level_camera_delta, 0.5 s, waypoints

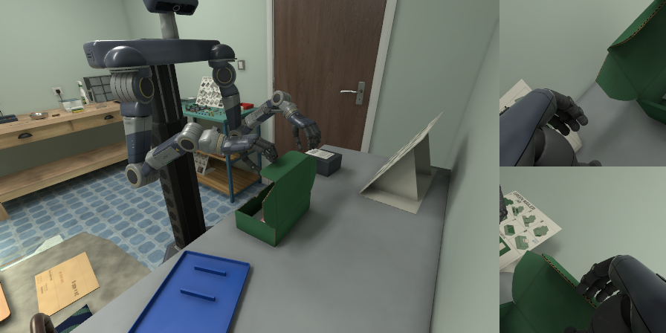R 34 309 647, 63 77 -9, 77 -63 -10, 44, tips 15 16 124, 22 74 125, 4 77 125, -13 79 122, -28 80 110. L 202 347 857, 18 94 -30, -46 35 82, 47, tips 15 -16 124, 21 -78 125, 4 -78 126, -12 -78 121, -27 -80 109. Base. Camera 1305, -2 44 90, 100 5 0

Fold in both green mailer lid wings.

R504534496500500503501t500501500i499503501m500497500r500500500l500500500 L501500500500500500499t500500500i500500500m500500500r500500500l500500500 B500500500
